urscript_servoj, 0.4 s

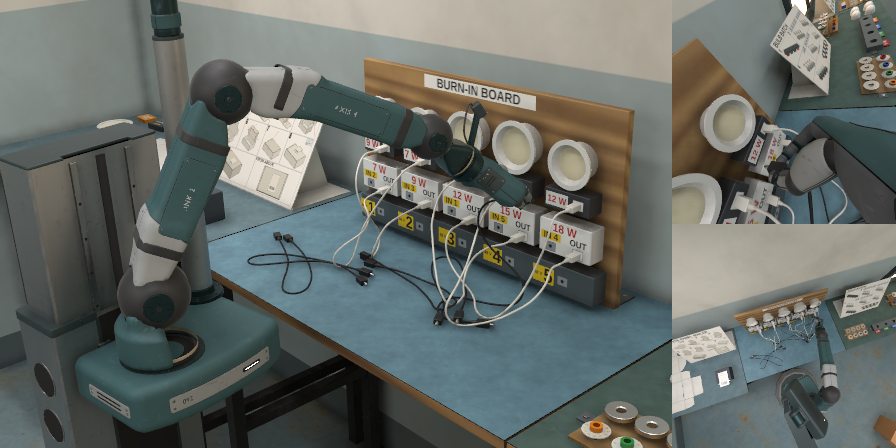R joints -61 18 97 16 97, 354 598 229, -21 86 -47, 88 -4 -47, 3, tips 15 34 124, 16 59 125, 7 45 63. Torso joints 473. Base. Camera 1169 -713 802, -65 66 -38, 73 68 -5
servoj([-1.0664, 0.3181, 1.6913, 0.2839, 1.6911])
rq_move(247)
set_thumb([0.015, 0.034, 0.124])
set_index([0.016, 0.059, 0.125])
set_middle([0.007, 0.045, 0.063])
set_torso([0.473])
set_base([0.000, 0.000, 0.0000])

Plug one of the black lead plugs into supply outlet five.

servoj([-1.0648, 0.4541, 1.7140, 0.1518, 1.7137])
rq_move(255)
set_thumb([0.017, 0.052, 0.118])
set_index([0.019, 0.042, 0.118])
